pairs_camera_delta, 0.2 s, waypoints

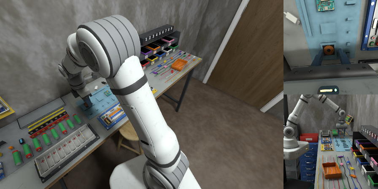R -308 42 678, 0 68 73, 71 51 -48, 47. Camera 557, 0 -68 -73

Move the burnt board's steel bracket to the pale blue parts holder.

position x=+27 y=+6 z=-21 rotation rx=+0.0 ry=+0.2 rz=+0.4
